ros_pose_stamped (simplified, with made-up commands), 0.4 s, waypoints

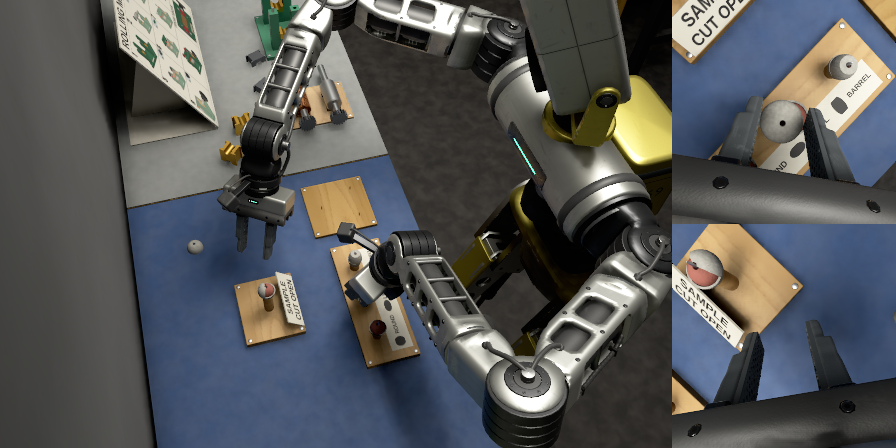R 524 -106 75, 23 32 -92, 81 -59 -1, 37. L 371 20 77, 21 -36 -91, -87 -50 0, 36. Base. Camera 587 595 1119, -17 -55 -82, -96 29 0
right_pose: {position: {x: 0.5242, y: -0.1056, z: 0.0752}, orientation: {x: -0.874, y: -0.442, z: -0.179, w: 0.093}}
right_gripper: {position: 0.0370}
left_pose: {position: {x: 0.3706, y: 0.0198, z: 0.0775}, orientation: {x: 0.846, y: -0.489, z: 0.187, w: 0.106}}
left_gripper: {position: 0.0362}
base: {forward: 0.0000, left: 0.0000, turn_left: 0.000}

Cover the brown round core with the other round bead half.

right_pose: {position: {x: 0.5986, y: -0.1632, z: 0.0626}, orientation: {x: -0.876, y: -0.439, z: -0.180, w: 0.090}}
left_pose: {position: {x: 0.3610, y: 0.0123, z: 0.0734}, orientation: {x: 0.844, y: -0.491, z: 0.186, w: 0.105}}
left_gripper: {position: 0.0349}
base: {forward: 0.0002, left: 0.0000, turn_left: 0.000}
